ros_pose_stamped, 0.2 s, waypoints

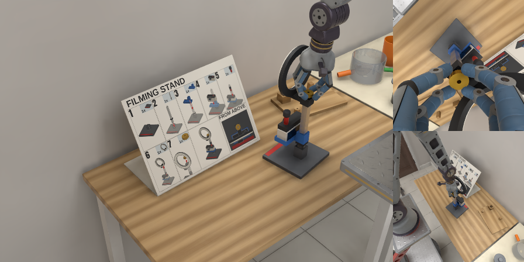R 556 31 255, 11 2 -99, 59 80 8, 12, tips 19 -16 146, 18 12 145, -18 11 145, -18 -12 145. Camera -223 996 1030, 65 -47 -60, -60 -80 -2
pose: {position: {x: 0.5563, y: 0.0315, z: 0.2552}, orientation: {x: 0.312, y: 0.948, z: 0.026, w: 0.050}}
gripper: {position: 0.0115}
thumb: {thumb_x: 0.0189, thumb_y: -0.0156, thumb_z: 0.1458}
index: {index_x: 0.0184, index_y: 0.0120, index_z: 0.1451}
middle: {middle_x: -0.0184, middle_y: 0.0115, middle_z: 0.1453}
ring: {ring_x: -0.0184, ring_y: -0.0124, ring_z: 0.1449}

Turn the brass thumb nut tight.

pose: {position: {x: 0.5563, y: 0.0317, z: 0.2552}, orientation: {x: 0.312, y: 0.948, z: 0.026, w: 0.051}}
gripper: {position: 0.0538}
thumb: {thumb_x: 0.0179, thumb_y: -0.0346, thumb_z: 0.1468}
index: {index_x: 0.0184, index_y: 0.0380, index_z: 0.1461}
middle: {middle_x: -0.0184, middle_y: 0.0385, middle_z: 0.1463}
ring: {ring_x: -0.0184, ring_y: -0.0374, ring_z: 0.1469}
